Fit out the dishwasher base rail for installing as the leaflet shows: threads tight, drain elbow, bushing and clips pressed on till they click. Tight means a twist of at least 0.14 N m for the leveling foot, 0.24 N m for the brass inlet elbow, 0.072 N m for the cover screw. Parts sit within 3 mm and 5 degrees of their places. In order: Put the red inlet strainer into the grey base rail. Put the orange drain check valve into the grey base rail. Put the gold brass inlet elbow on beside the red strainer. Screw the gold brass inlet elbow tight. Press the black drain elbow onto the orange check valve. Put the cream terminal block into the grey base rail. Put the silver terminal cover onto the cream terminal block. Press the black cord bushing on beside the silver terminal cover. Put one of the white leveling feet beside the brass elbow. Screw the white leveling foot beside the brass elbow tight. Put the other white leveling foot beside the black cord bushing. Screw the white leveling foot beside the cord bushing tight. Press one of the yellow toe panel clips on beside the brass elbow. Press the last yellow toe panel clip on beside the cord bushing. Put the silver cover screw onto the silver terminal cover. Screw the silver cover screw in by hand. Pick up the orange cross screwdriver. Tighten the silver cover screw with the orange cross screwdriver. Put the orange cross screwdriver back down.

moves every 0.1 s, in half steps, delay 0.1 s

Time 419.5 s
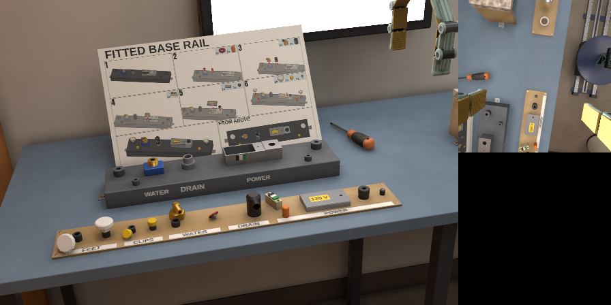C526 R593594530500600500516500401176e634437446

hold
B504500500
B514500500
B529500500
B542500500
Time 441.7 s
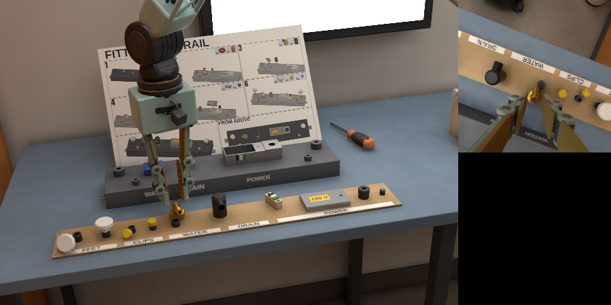C526 R460655511500600500408500462030e524486458

R500524500
R500512500
hold
R500500500
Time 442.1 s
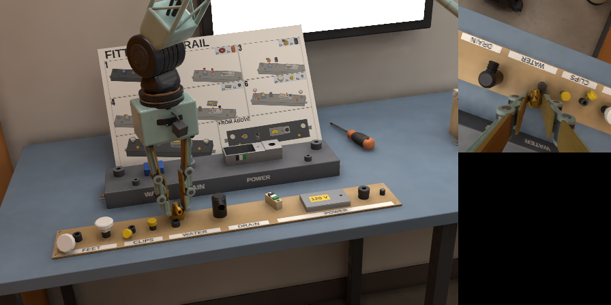C526 R460660511500600500407500462030e522489459

R500500500500500500478
hold
hold
hold
hold
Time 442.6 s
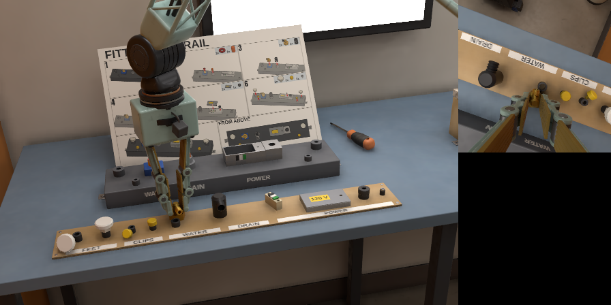C526 R460660511500600500407500462016e522489459

hold
hold
hold
R500476500
R497448503500504500500
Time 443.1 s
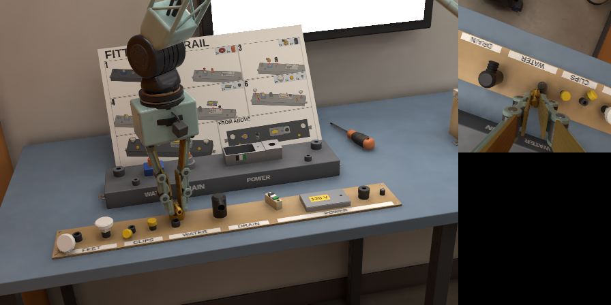C526 R460660511500600500407500462015e522489459

R495416513500516500500
R488406528500534500500
R481420547498556500500
R471442563498574500500
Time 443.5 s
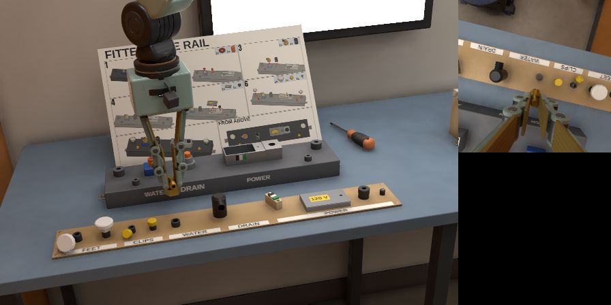C526 R459642515499600501402499479015e527482456

R468470571498584500500
R468484571500586500500
R470490571504588501500
R469494573504588501500
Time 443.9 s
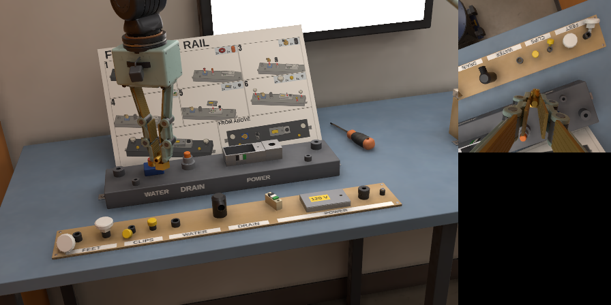C526 R452635530501600499408501540015e526488462

R470494571503584503500
R471498567503580503500
R475502558503570503500
R480510543504552501500
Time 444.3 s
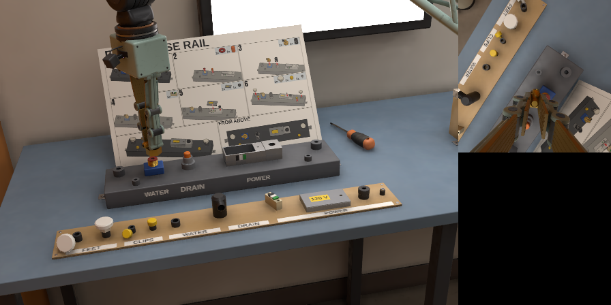C526 R446634544501600499448501585015e523499470

R488512526502532500500
R495508511
hold
hold
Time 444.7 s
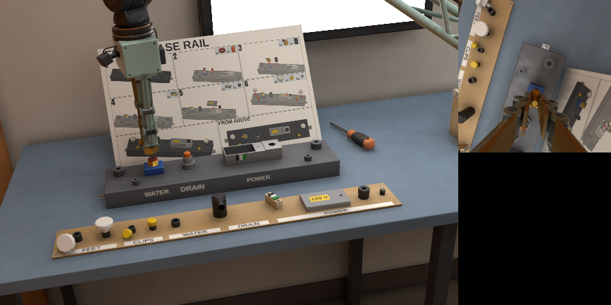C526 R444636549501600499466501594015e521506473

R498500500502500500500
hold
hold
R502514500
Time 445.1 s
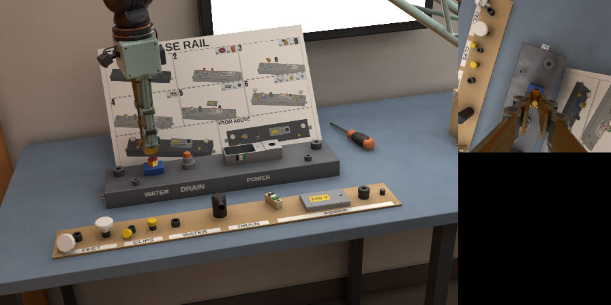C526 R444636549500600500466500594015e522505473

R502526500
R502528500
R500520500
R500514500
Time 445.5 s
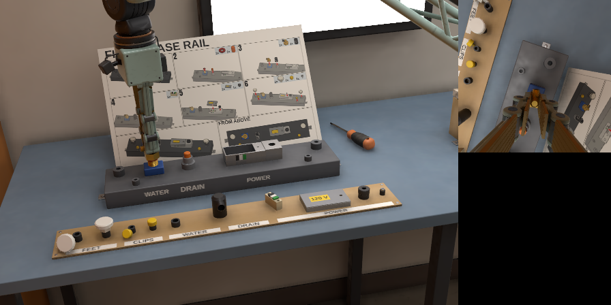C526 R444640549500600500466500594015e521507473

R500512500
R500506500
R500502500500502500500
hold
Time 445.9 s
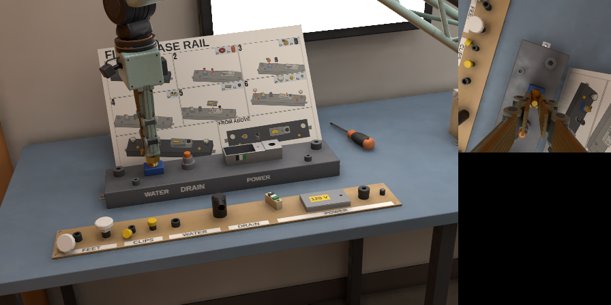C526 R444642549500600500466500594015e521508474

hold
R500502500500532500500
R500502500500566500500
R500502500500580500500
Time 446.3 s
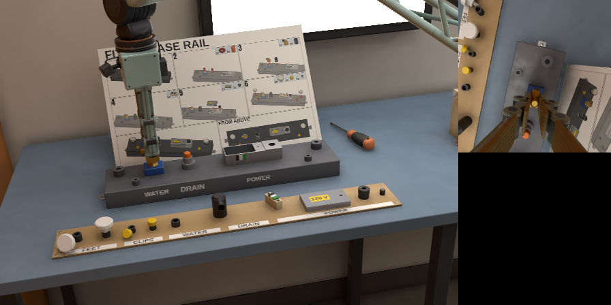C526 R444642549500600500482500598015e521508474

R500502500500580500500
R500502500500580500500
R500504500500574500540
R500504500500546500540
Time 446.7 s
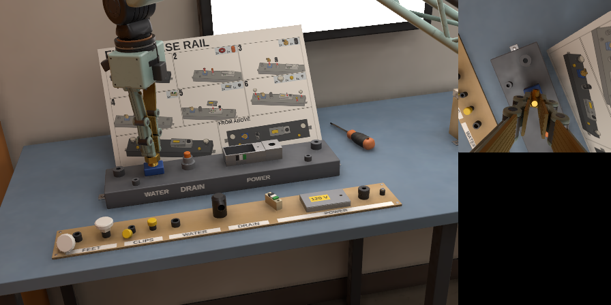C526 R444642549500600500540500592015e521508474

R500502500500516500540
R500502500500502500531
hold
hold
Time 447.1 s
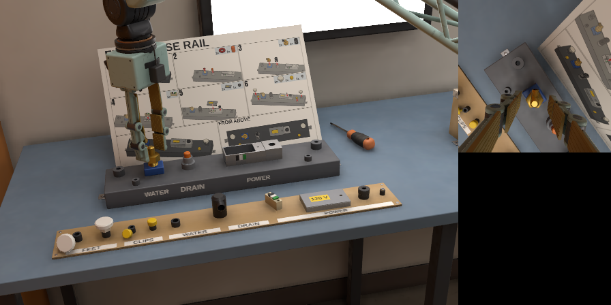C526 R444643549500600500552500585058e520508474

R500498500500492500500
R500498500500464500500
R500500500500434500500
R498500500500418500500
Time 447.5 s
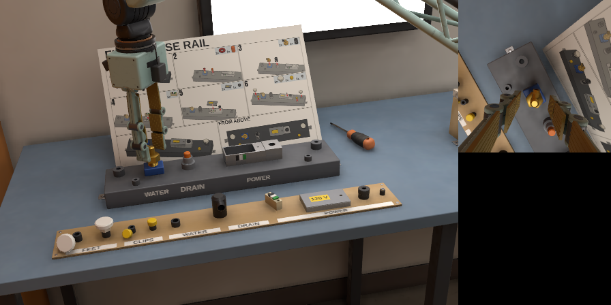C526 R444642549500600500536500593058e520508474

R500500500500416500500
R500500500500416500500
R500500500500416502500
R500500500500416500500
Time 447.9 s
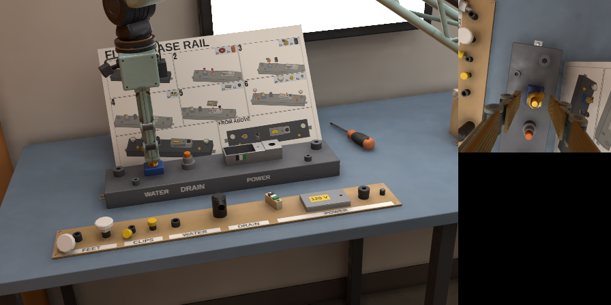C526 R444642549500600500475500597058e520508474

R502500500500418500500
R500500500500418500500
R500500500500416500500
R500500500500416500500
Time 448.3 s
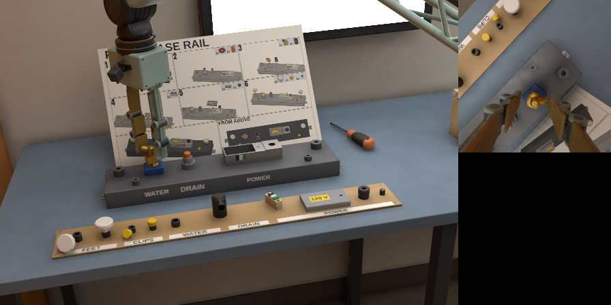C526 R444643549500600500423500564058e521508474

R500500500500416500500
R500500500500418500500
R500500500500418500500
R500500500500416500500
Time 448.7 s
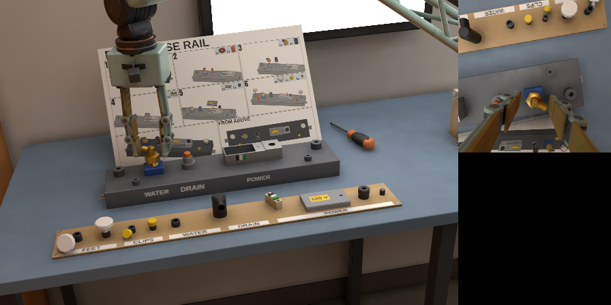C526 R444642549500600500400500507058e521507474

R500500500500416500500
R500500500500416500500
R500500500500416500500
R500500500500418498500
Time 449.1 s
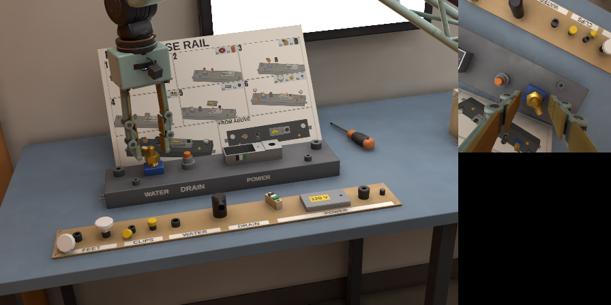C526 R444642549499600500415499447058e521507474

R500500500500418498500
R498500500500416500500
R500500500500416500500
R500500500500418500500
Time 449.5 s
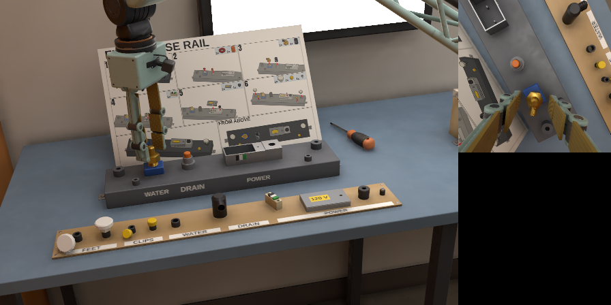C526 R444642549500600500463500407058e520508474

R500500500500418500500
R500500500500416500500
R500500500500416500500
R500500500500418500500
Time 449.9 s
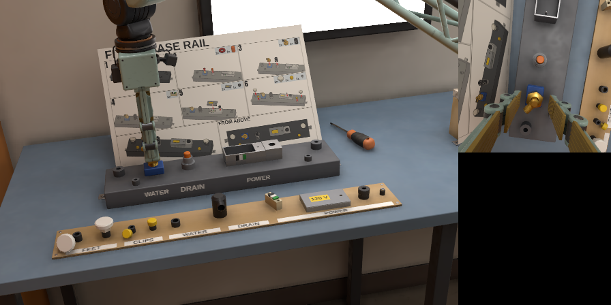C526 R444642549500600500524500403058e521508474

R500500500500418500500
R500500500500416500500
R500500500500416500500
R500500500500416500500
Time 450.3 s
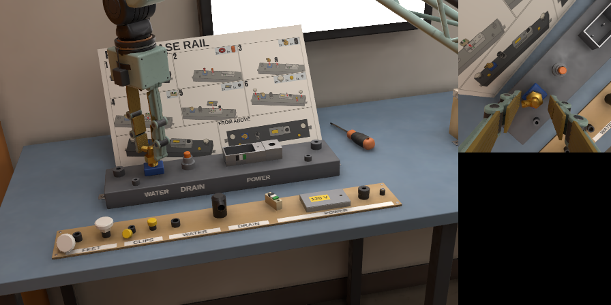C526 R444642549500600500576500435058e520508474

R500500500500416500500
R500500500500418500500
R500502500500418500500
R500500500500416500500
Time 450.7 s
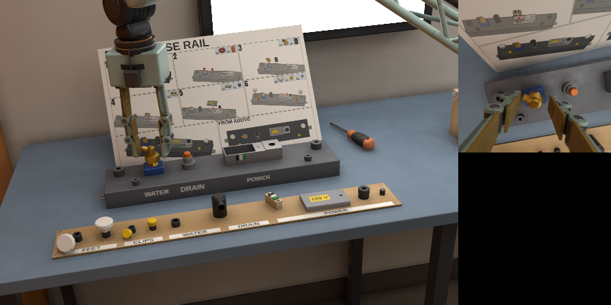C526 R444643549500600500600500492058e520508474

R500500500500416500500
R500500500500416500500
R500498500500436500500
R500500500500470500500
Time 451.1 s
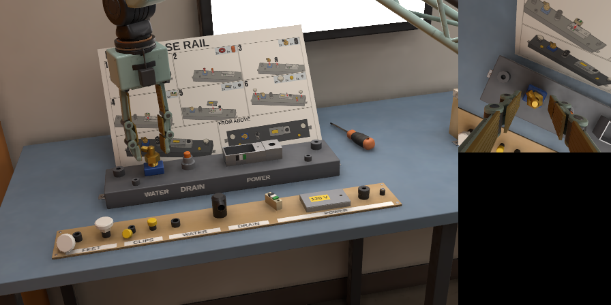C526 R444643549500600500586500551058e520508474

hold
R500500500500500500500
R500500500500500500460
R500500500500500500460
R500500500500500500460
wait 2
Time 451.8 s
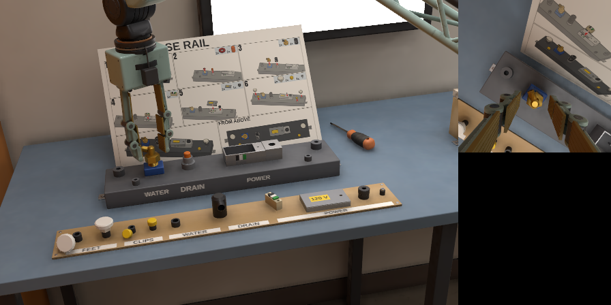C526 R444643549500600500582500557058e520508474

hold
R500500500500502500460
R500500500500502500465
R502500500500500500500
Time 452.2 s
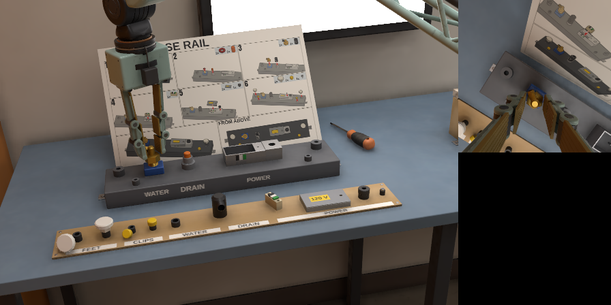C526 R444642549500600500582500557029e520508474

hold
hold
hold
R500502500500518500500
